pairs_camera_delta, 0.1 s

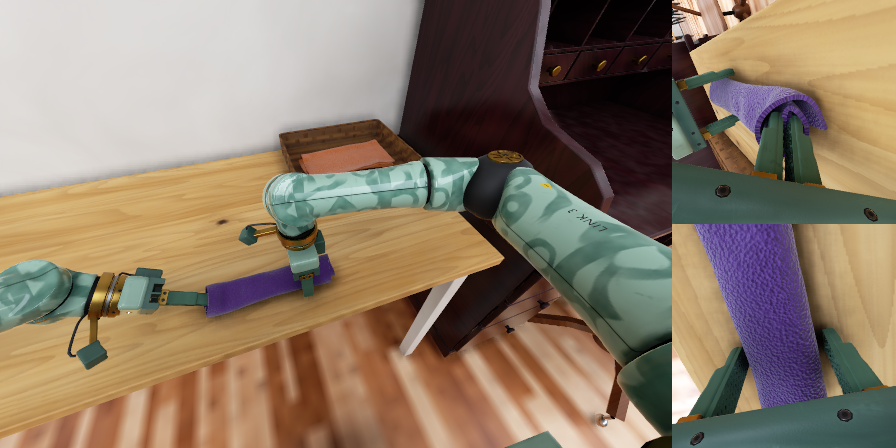R -68 109 512, -1 70 71, -30 -68 67, 68. L -245 142 453, 78 23 58, -62 34 71, 4. Base. Head -14 46. Camera 1238, 0 -70 -72

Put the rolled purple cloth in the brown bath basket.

R: position x=+0 y=+2 z=-1 rotation rx=+0.1 ry=-0.1 rz=+0.0 grip=-3 | L: position x=+0 y=+0 z=+0 rotation rx=-0.1 ry=-0.1 rz=+0.0 grip=-4 | base forward=+0 left=+0 turn_left=+0.0 | head pan=+0.1 tilt=+0.0
